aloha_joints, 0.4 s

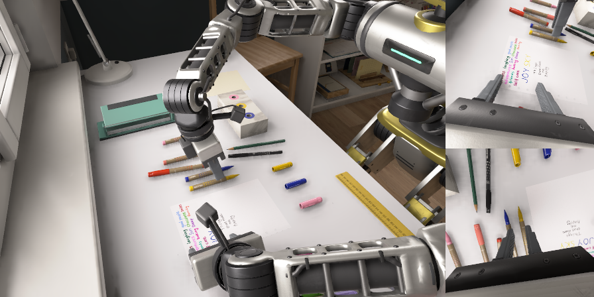R joints 97 13 -108 61 -65 89 -133, 502 -78 36, -25 1 -97, 5 100 0, 24. L joints 81 28 -93 52 135 -66 99, 579 91 16, -3 -72 -69, -100 4 0, 70. Torso joints 241. Base. Camera 688 410 536, -30 -71 -64, -91 41 -3
[1.421, 0.484, -1.625, 0.914, 2.351, -1.160, 1.720, 0.64, 1.699, 0.228, -1.882, 1.071, -1.132, 1.556, -2.315, 0.21, 0.241, 0.000, 0.000, 0.000]

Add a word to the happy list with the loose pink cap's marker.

[1.419, 0.481, -1.628, 0.911, 2.346, -1.159, 1.717, 0.64, 1.734, 0.397, -1.895, 1.145, -1.150, 1.587, -2.412, 0.21, 0.241, 0.000, 0.000, 0.000]
